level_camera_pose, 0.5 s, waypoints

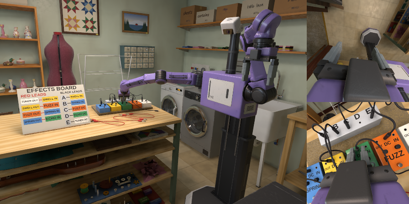R -257 463 1765, -17 74 65, 97 0 26, 20. L 406 109 783, 0 100 0, -50 0 86, 94. Base. Camera 1413, 1 26 97, 100 -3 0
R436616691483574565597500526020 L602527446500600500450500586094 B500500500

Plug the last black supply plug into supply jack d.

R442598680483584551595500531023
